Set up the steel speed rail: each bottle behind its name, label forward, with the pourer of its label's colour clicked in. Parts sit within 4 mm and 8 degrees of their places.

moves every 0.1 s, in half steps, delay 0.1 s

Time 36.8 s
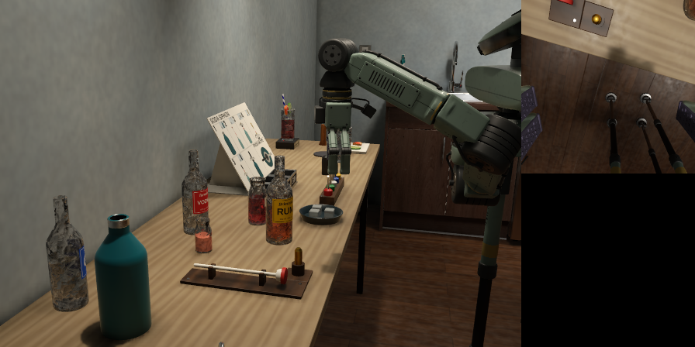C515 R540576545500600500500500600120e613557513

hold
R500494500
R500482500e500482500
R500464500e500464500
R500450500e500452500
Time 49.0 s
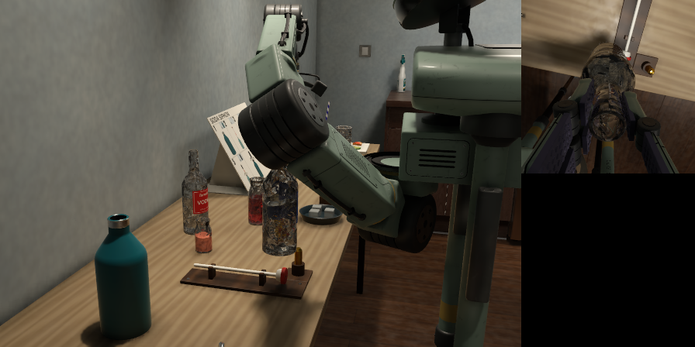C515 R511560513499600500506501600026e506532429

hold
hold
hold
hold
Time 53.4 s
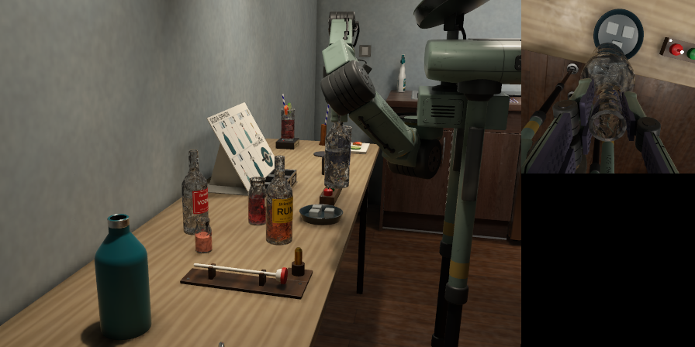C515 R554560631500600500506500600026e546533548

hold
hold
hold
hold
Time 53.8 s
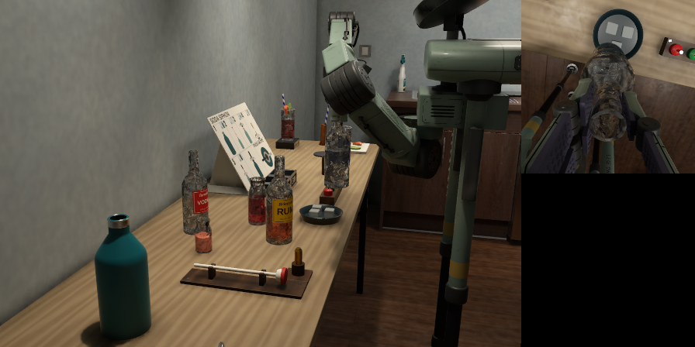C515 R554560631500600500506500600026e546533548

R497510505500502500500
R492524512500506500500
R480530530500512500500e465514525
R468524551500516500500e437524553
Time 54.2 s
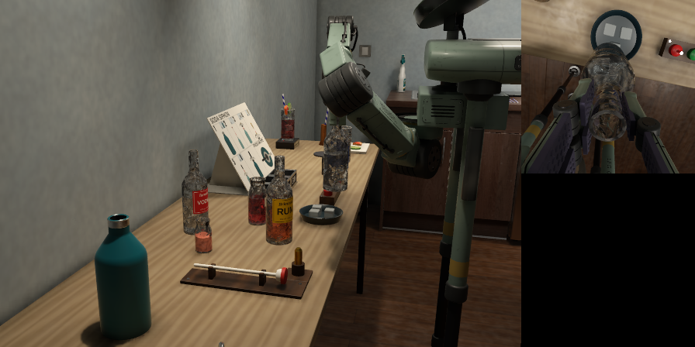C515 R552564634500600500510500599026e543534550

R456516578500522500500e428518580
R444508597500528500500e437504594
R441500607502534501500
R442496610502538501500
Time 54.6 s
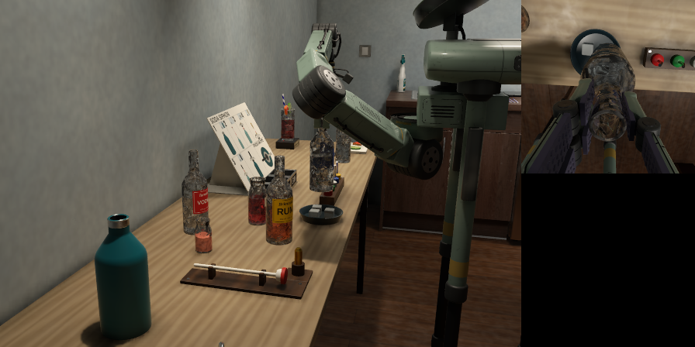C515 R543567650500600499526501597026e532536563

R446494612502540501500
R449494618502542501500
R456494619502542501500e475508615
R459494621502542501500e486506616
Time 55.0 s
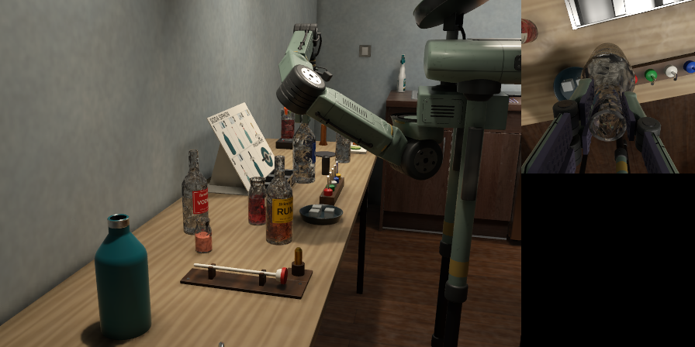C515 R531567676500600499555501584026e522538592

R463494622504540502500e494508618
R467494622504540502500e503510618
R472494622502538501500e513512621
R473494619502534501500e523510619
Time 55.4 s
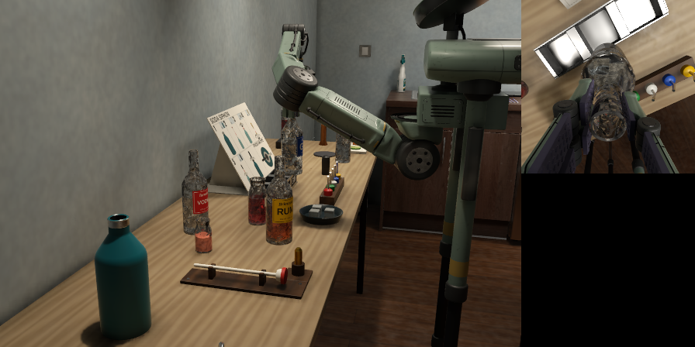C515 R524567698500600500574500567026e522539611

R477494612502528501500e532508613
R482494594502520501500e537506595
R487494570502514501500e534504571
R490492551e528502550
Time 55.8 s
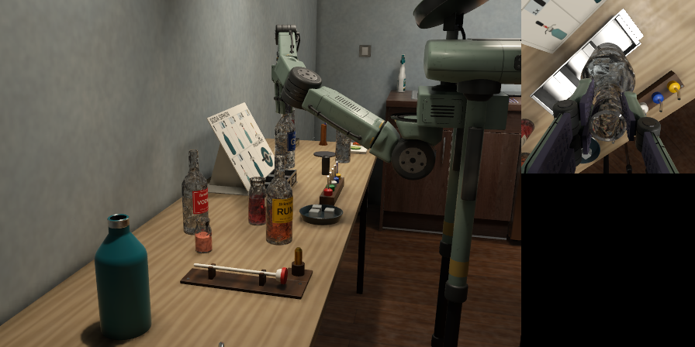C515 R520567719500600499585500553026e527541635

R495492527
R498492508502500501500
hold
hold
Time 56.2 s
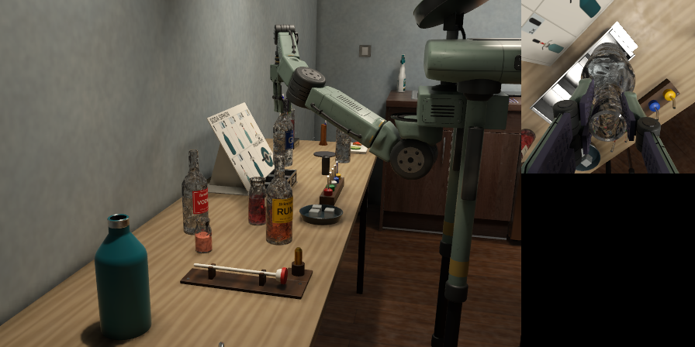C515 R519567724499600500586500551026e531542642

hold
hold
hold
R501492498
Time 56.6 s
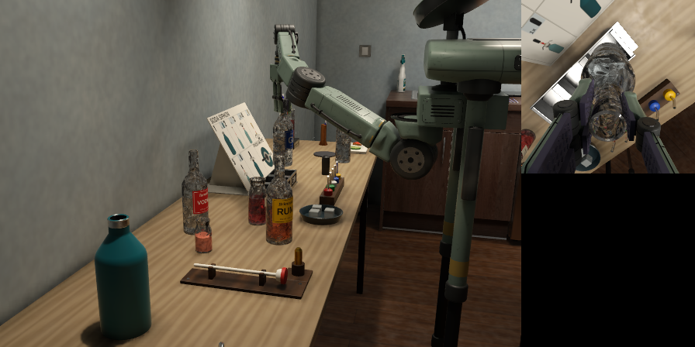C515 R519567724500600500586500552026e531542642

hold
hold
hold
R502516501
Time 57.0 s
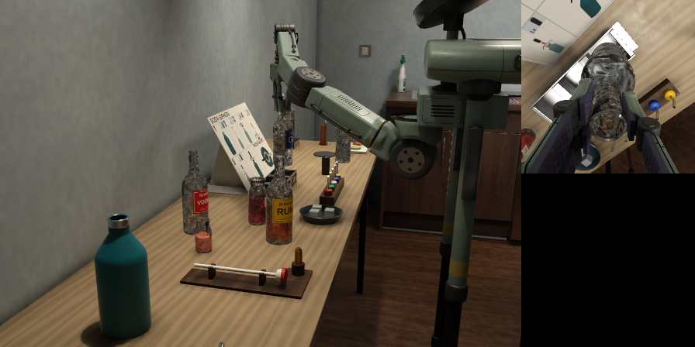C515 R519567724500600500586500552026e531542642

R501536503
R499546502
R500542500
R501542498e485518486
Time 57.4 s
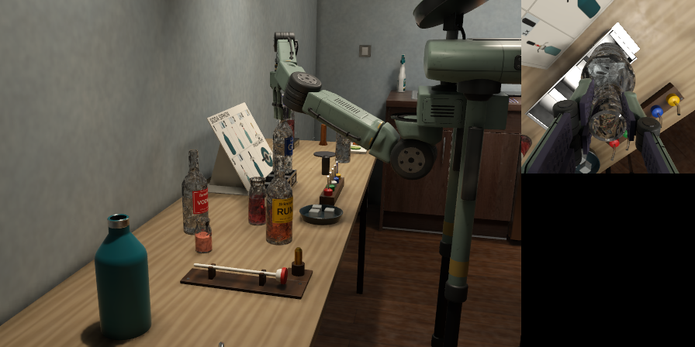C515 R519575725499600501586500552026e528545640

R501548498e485520486
R500546500e487522487
R500534500e490516493
R501518498e495508493
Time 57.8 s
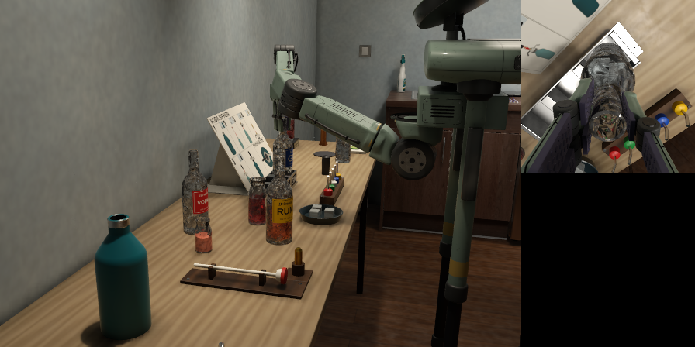C515 R519585725499600501586500552026e525550638

R501506498e497504496
R502500501e501502498
hold
hold
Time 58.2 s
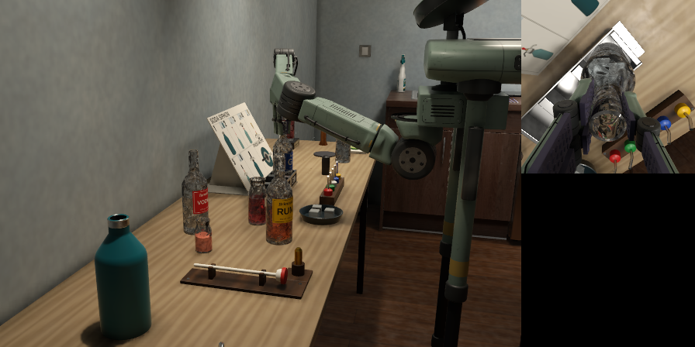C515 R519587724500600500586500552026e524551637

hold
R501502498500502500512
hold
R500502500
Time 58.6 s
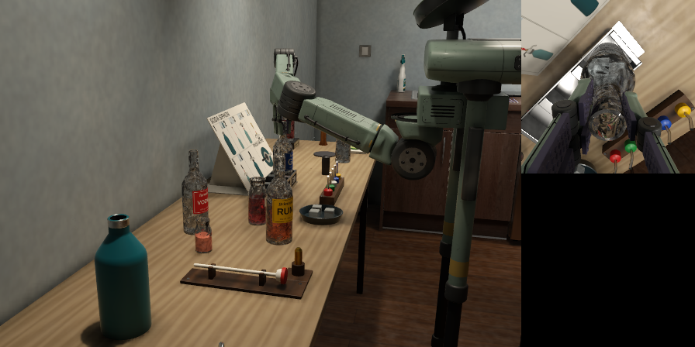C515 R519587724499600500586500551034e524551637

hold
hold
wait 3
R500502500
hold
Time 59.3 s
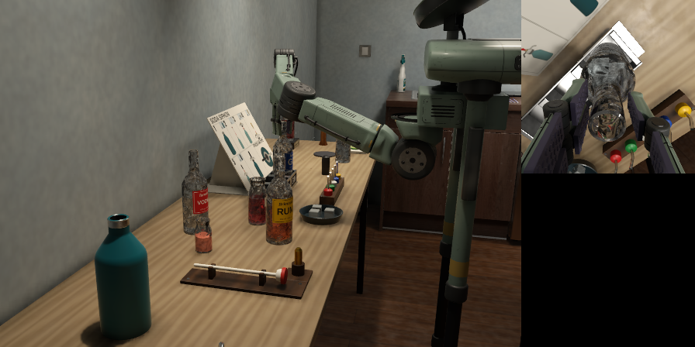C515 R519587724500600500586500551038e524551637

hold
hold
R500476500501500498512
R498450499501498498500
R498424495500494500500
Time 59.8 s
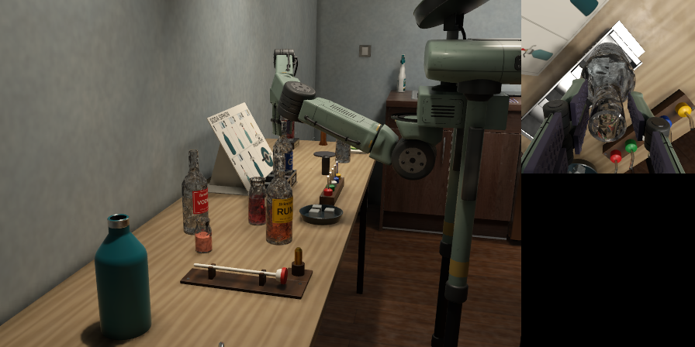C515 R519586724500600500586500551038e524551638

R497416487499492502500e524456506
R489432468500490500500e510460480
R479460444500488500500
R466484413500482500500
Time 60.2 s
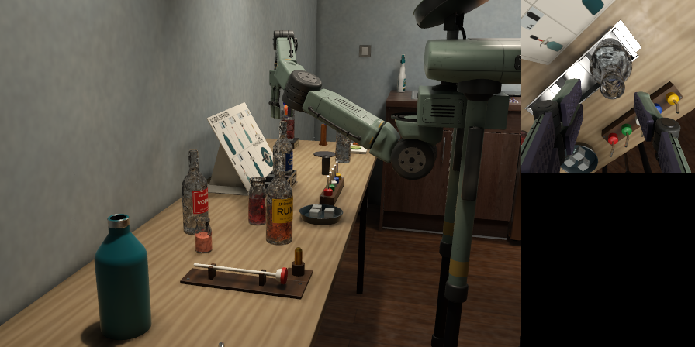C515 R518570720500600501583500556050e527542635

R459496390500478500500e463496392
R456500379500476500500e468498381
R453502375498474499500e478498379
R454502374499472497500e484504382
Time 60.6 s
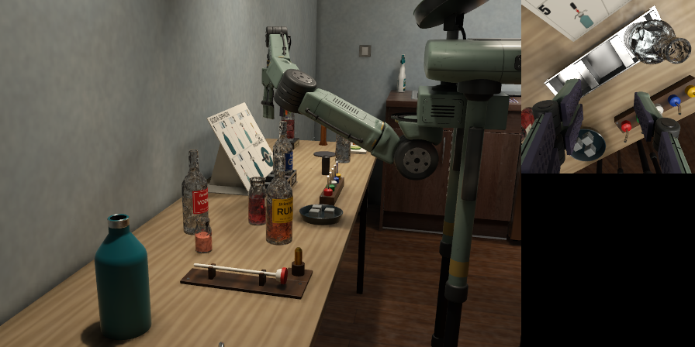C515 R510569701499600501575500566050e521542617

R455502376499470497500e493504386
R454504374498470499500e501504388
R452504373498470499500e508506392
R454502374498470499500e514508397
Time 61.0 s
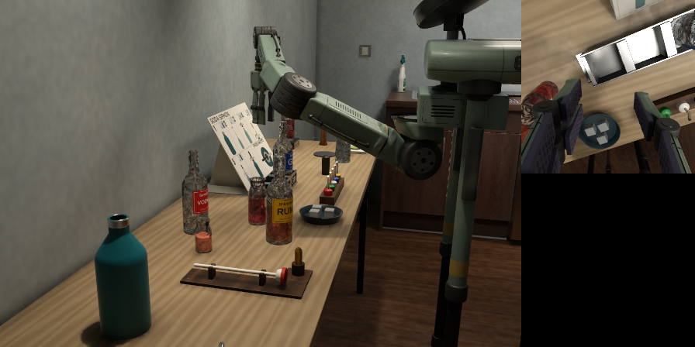C515 R500570672499600501558499582050e520543587

R455502376498470499500e519508404
R453502375498470499500e524508409
R455502376498472499500e527508415
R453502375498474499500e530512419
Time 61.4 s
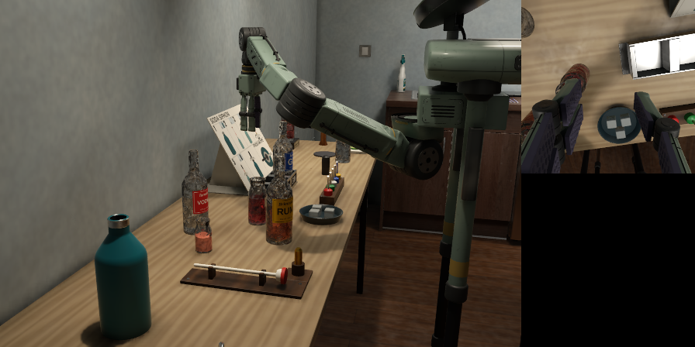C515 R492570650500600501541499591050e523544573

R455502376500476500500e531512426
R456502379500478500500e531512435
R459502387498480499500e530508446
R467502407498484499500e530494459
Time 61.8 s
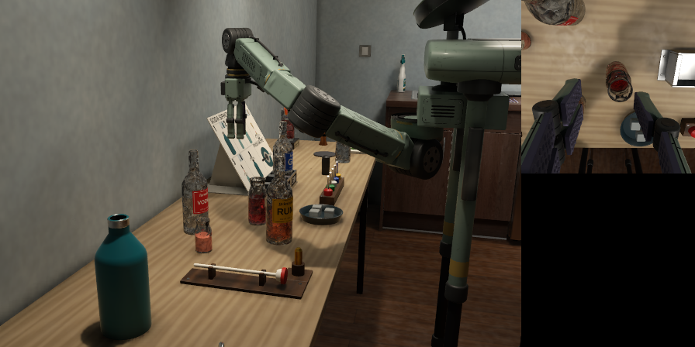C515 R482570624500600501525499597050e530547557

R474500431498490499500e530482472
R488500467e520482488
R495500488499498502500
hold
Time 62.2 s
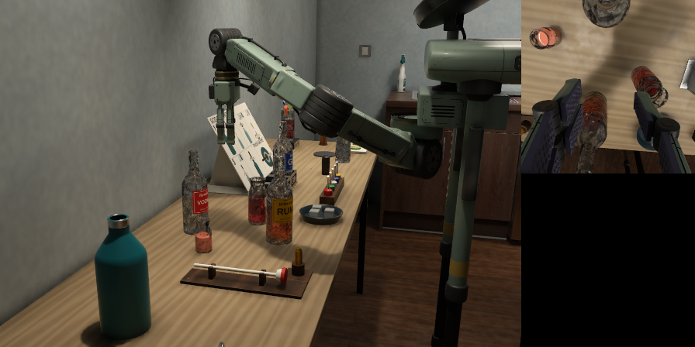C515 R477570610501600501517499599050e535545550

hold
R480510503
R458522508
R434538511
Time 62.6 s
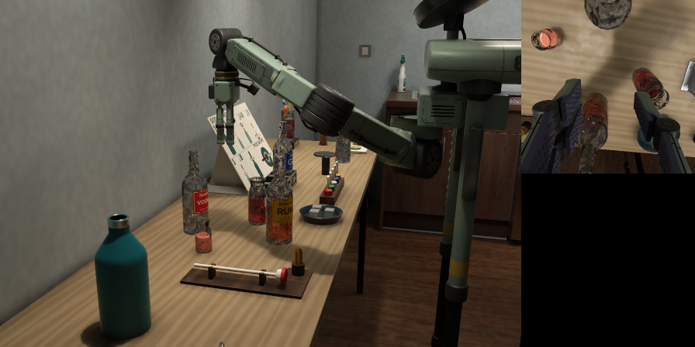C515 R474572610500600501516499599050e533546552

R422546512498500499500
R419556513e460524547
R427560515e468522542
R444554510
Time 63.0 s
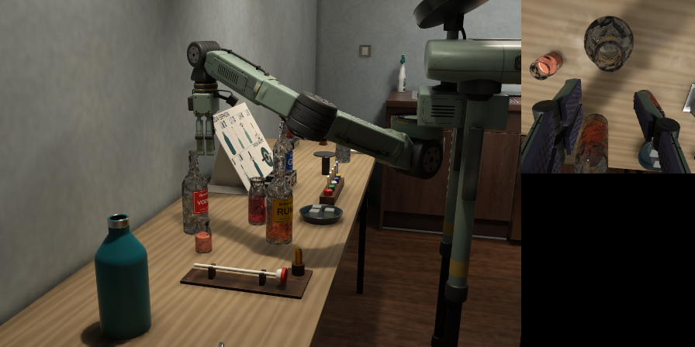C515 R461580612501600500516500599050e527550559

R463540506
R480522503
hold
hold
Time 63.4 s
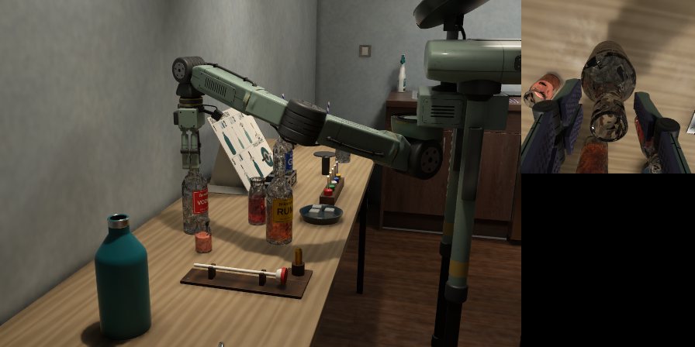C515 R452589614501600500516500599050e523554564

R500500500499500502460
R500500500499500502460
R500500500500500500460
R500500500500500500460
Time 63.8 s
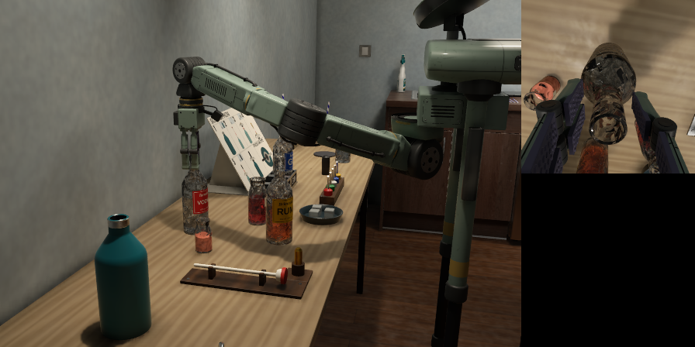C515 R452589614500600499516501599039e523554564

R500500500500500500465
hold
hold
hold
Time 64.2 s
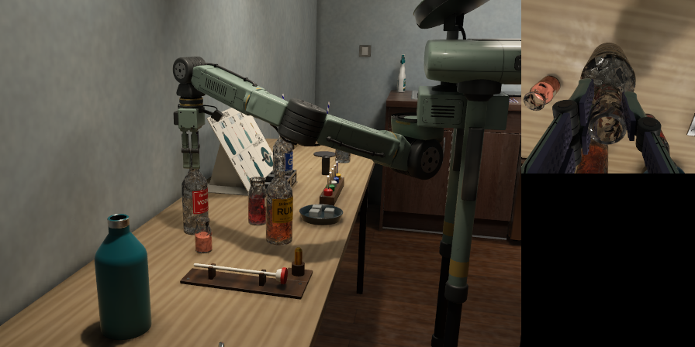C515 R452589614500600500517500599027e523554564

hold
hold
hold
hold
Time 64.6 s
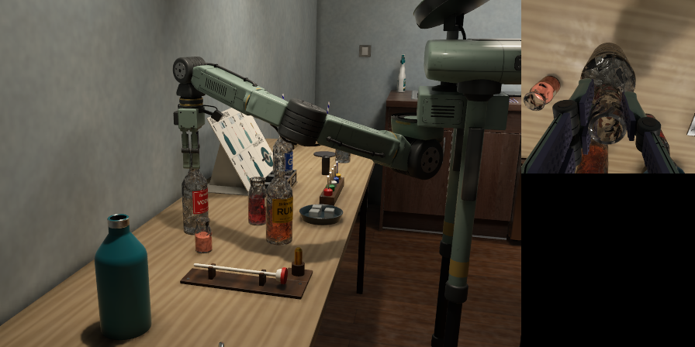C515 R452589614500600500517500599026e523554564

R500482500
R502460501
R504428509
R513410518502498501500e505456530
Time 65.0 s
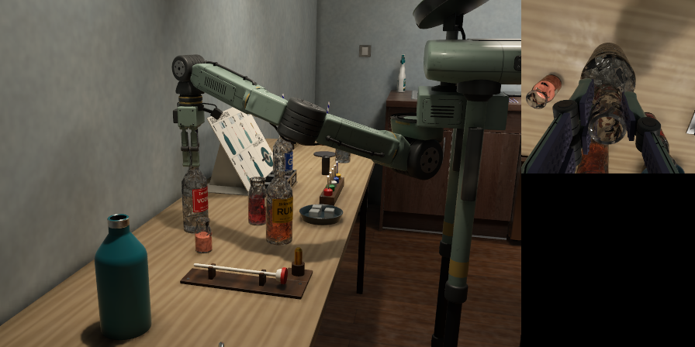C515 R452586614501600499516500599026e523553565

R522416531502496501500e507454530
R533432546499494502500e509462527
R546456568499494502500e504476522
R559472588500494500500e503482521
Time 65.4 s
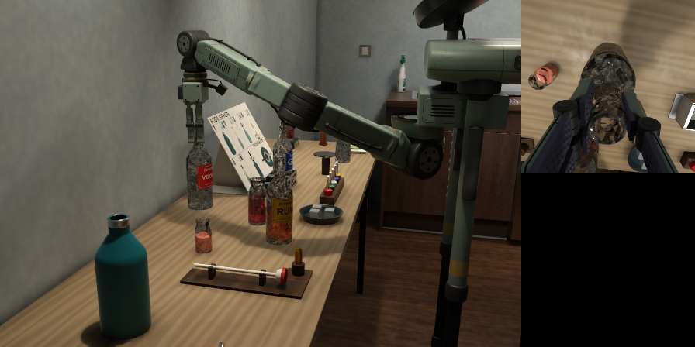C515 R456570619500600500514500599026e524545571

R571486603500494500500e502484523
R575492605500492500500e499486529
R576494610500492500500e497488537
R575494610501492498500e495486545
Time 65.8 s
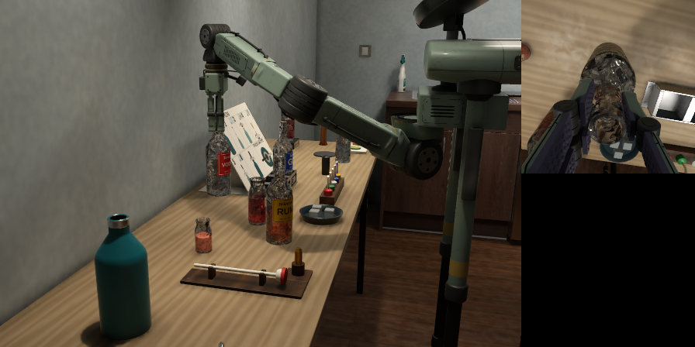C515 R470567639500600500509501600026e524541576

R575496612501492498500e495486554
R578496611500492500500e497484559
R576496610500492500500e499486564
R576494610502492501500e501484570
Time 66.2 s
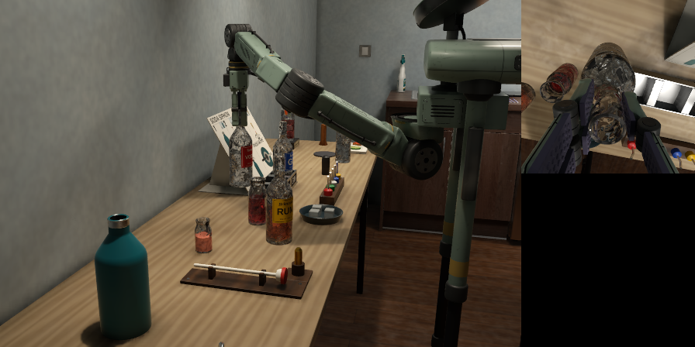C515 R485567662500600500503500600026e523539586

R576496610502492501500e502486575
R575496605500492500500e507488580
R569494598500494500500e501502581
R561494587502496501500e499514578
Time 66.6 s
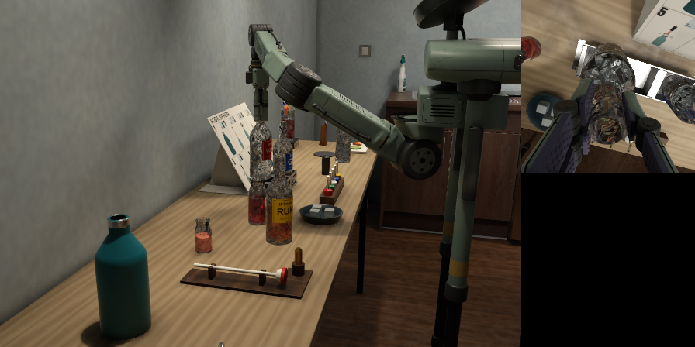C515 R501567684500600499497501600026e523536602

R545496566e501512559
R531496545501498498500e506504541
R515496523e505498521
hold
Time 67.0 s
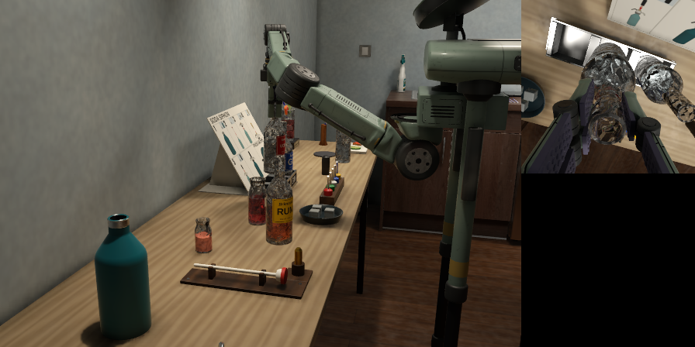C515 R511567700500600500495500600026e523538616

hold
hold
hold
R503516499
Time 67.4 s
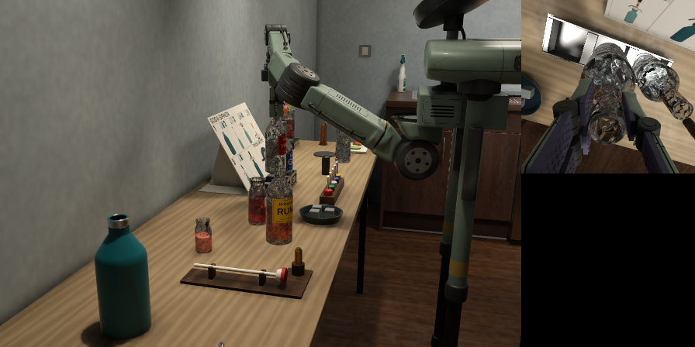C515 R511567700500600500495500600026e524538616

R503536499
R500546500
R498540499
R500544500
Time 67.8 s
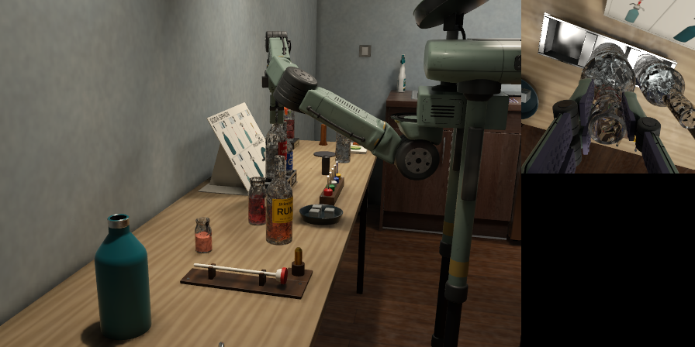C515 R512574700500600500495500600026e522541615

R501550498e489518490
R500546500e491516491
R501532498e494512495
R503518499e496508500
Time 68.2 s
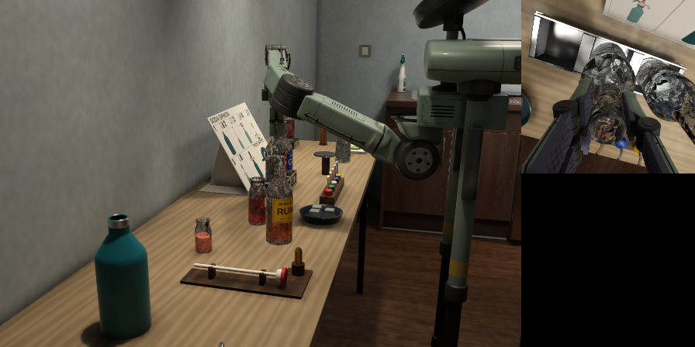C515 R511584700500600500495500600026e519545613

R500508500e498504499
R500500500
hold
hold
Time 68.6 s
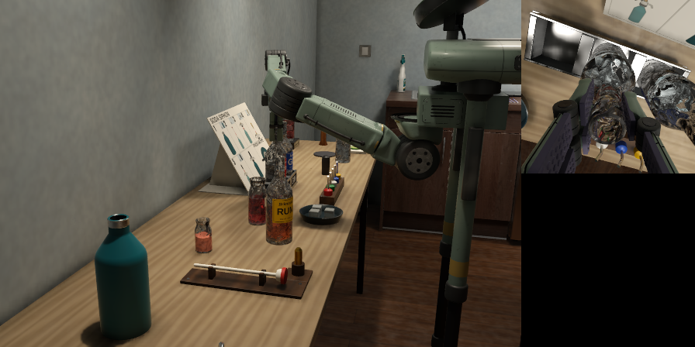C515 R511587700500600500495500600026e518546612

R500500500500500500512
hold
hold
hold
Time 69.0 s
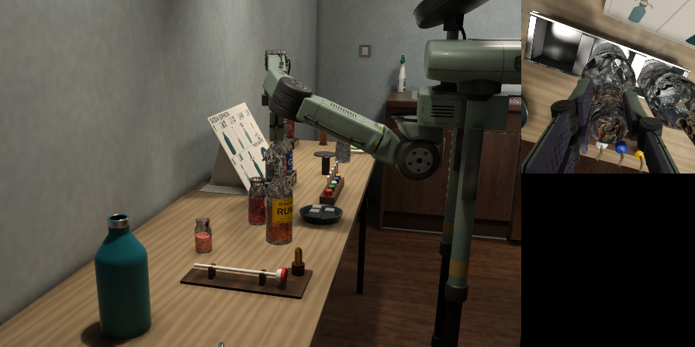C515 R512587700500600500495500600032e518546612

hold
hold
hold
hold
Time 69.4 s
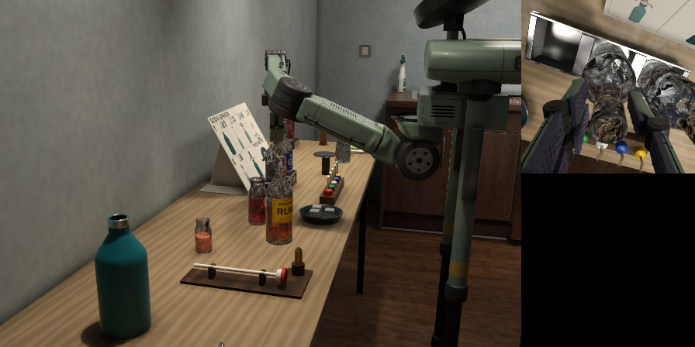C515 R512587700500600500495500600038e518546612

R502478501500500500512
R503452499
R502426496
R501418489e521460504
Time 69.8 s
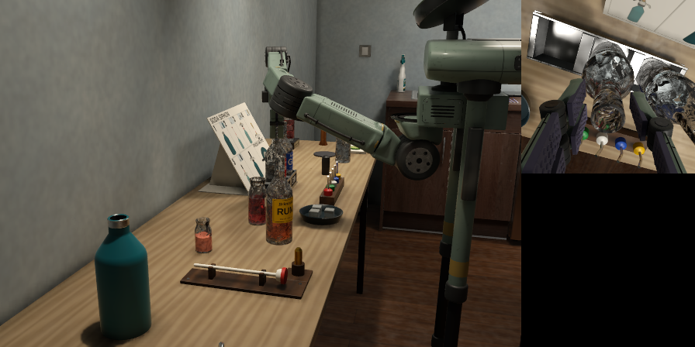C515 R512581700500600500495500600049e520543613

R506432471500498500500
R512454450
R518480420500498500500
R524494395500496500500e502492394
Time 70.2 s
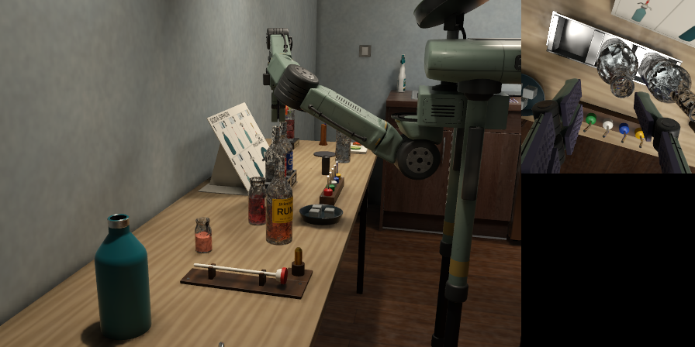C515 R513569695500600500494500600050e522538610

R528502379
R528502373498496499500
R530502374498496499500
R529502376498494499500e527512381
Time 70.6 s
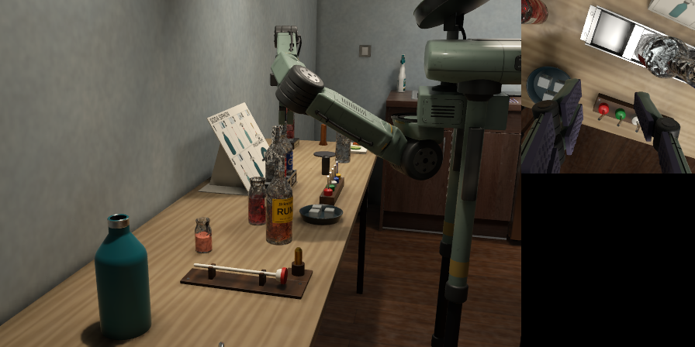C515 R519569668499600501491499600050e524539580

R530502374e534518380
R530502374498496499500e539524388
R529502371499496497500e543534389
R528502373499494497500e555532391
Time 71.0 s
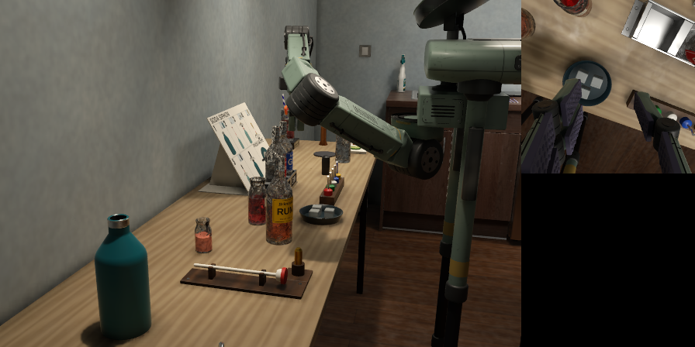C515 R525569643498600501488499599050e532544556

R530502374e580516390
R530502374496496498500e603504391
R529502376496496498500e614504399
R527502384498496499500e621504411
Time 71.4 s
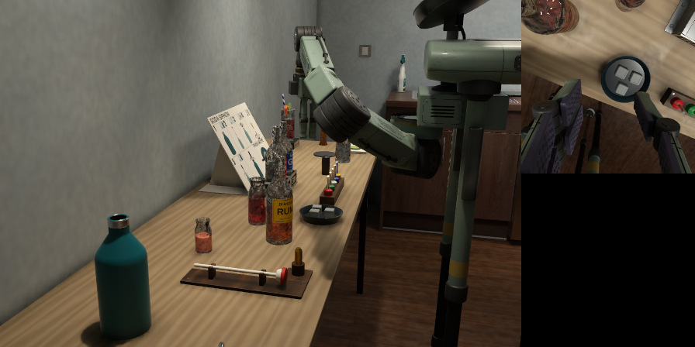C515 R531569617499600501485499599050e551546534

R522502404e612498434
R516500429e592494455
R509500464e548494481
hold
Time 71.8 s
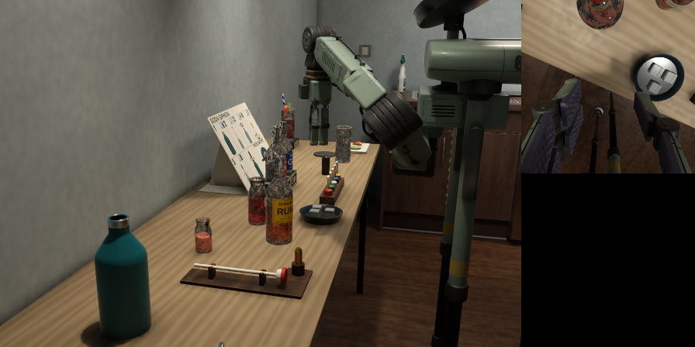C515 R535570600499600501484499599050e569546524

hold
hold
R479512496
R456526493
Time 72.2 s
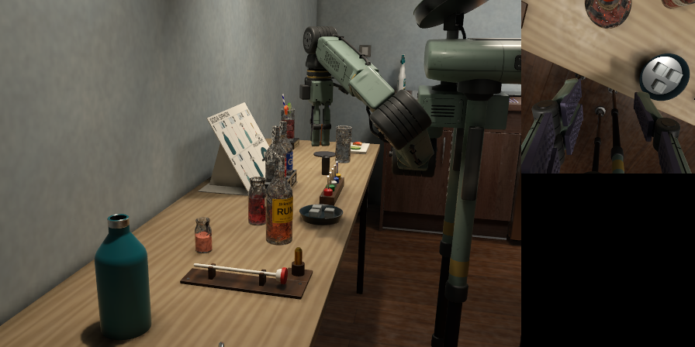C515 R535570599499600500484500599050e569546524

R434540489e489506504
R421550487498498499500e496494504
R420556484e487504504
R426560487500500500500e474522503
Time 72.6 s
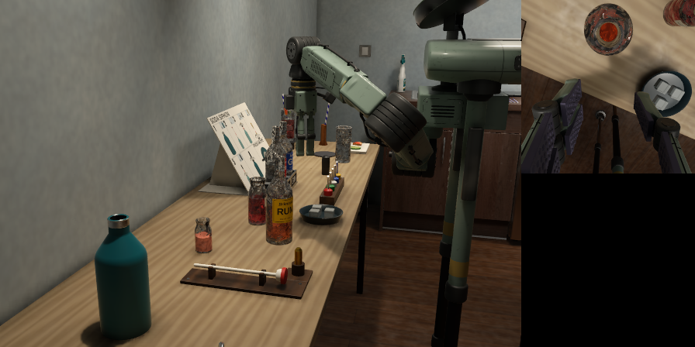C515 R522578597501600499483501599050e565548525

R442556491
R461542494
R481522497
hold
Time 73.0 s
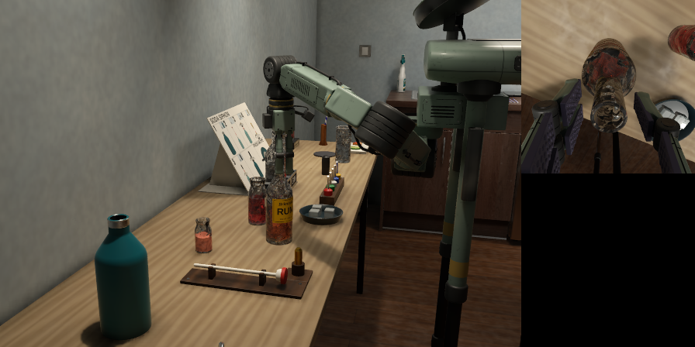C515 R512588595501600500483500599050e562552525

R500500500
R500498500499500502460
R500500500499500502460
R500500500500500500460
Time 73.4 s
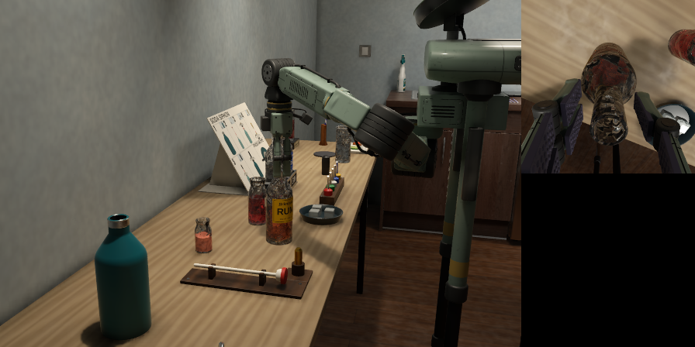C515 R511589595500600500483500599050e561552525

R500500500500500500460
R500500500500500500460
R500500500
hold
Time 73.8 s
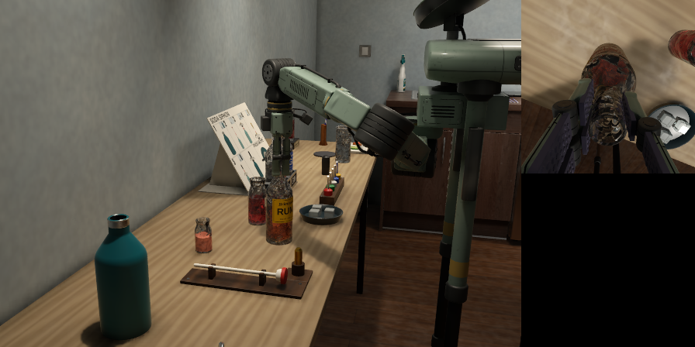C515 R511589595500600500483500599027e562552525

hold
hold
hold
hold
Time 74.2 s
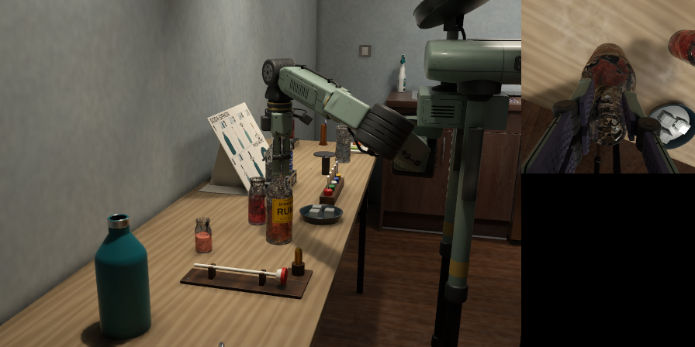C515 R511589595500600500483500599026e562552525

hold
R500482500
R500462500500498500500
R503434508500494500500
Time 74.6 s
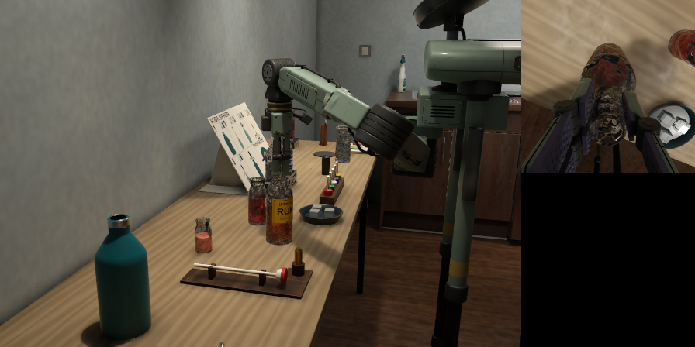C515 R511587595500600499483501599026e561551525

R505416516500490500500e500450522
R511418532500486500500e493450528
R517434547502484501500e480464530
R523456570500482500500e468472536
